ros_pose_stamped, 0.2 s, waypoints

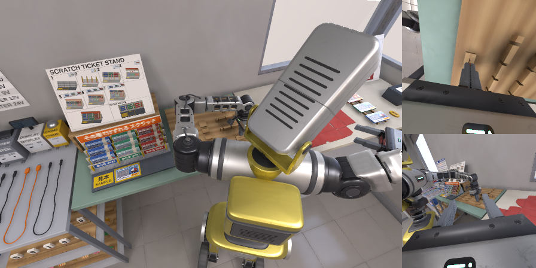R 291 -355 295, 30 95 0, 95 -30 0, 60. L 445 53 52, 0 0 -100, 87 50 0, 1. Base. Camera -286 97 852, 64 16 -75, 20 -98 -3
right_pose: {position: {x: 0.2913, y: -0.3555, z: 0.2951}, orientation: {x: -0.570, y: -0.419, z: -0.569, w: 0.418}}
right_gripper: {position: 0.0604}
left_pose: {position: {x: 0.4449, y: 0.0530, z: 0.0515}, orientation: {x: 0.502, y: 0.865, z: 0.000, w: 0.002}}
left_gripper: {position: 0.0005}
base: {forward: 0.0000, left: 0.0000, turn_left: 0.000}

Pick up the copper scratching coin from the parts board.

right_pose: {position: {x: 0.2908, y: -0.3553, z: 0.2948}, orientation: {x: -0.568, y: -0.420, z: -0.570, w: 0.419}}
left_pose: {position: {x: 0.4051, y: 0.1171, z: 0.0845}, orientation: {x: 0.506, y: 0.862, z: 0.001, w: 0.001}}
left_gripper: {position: 0.0004}
base: {forward: -0.0006, left: 0.0000, turn_left: 0.000}
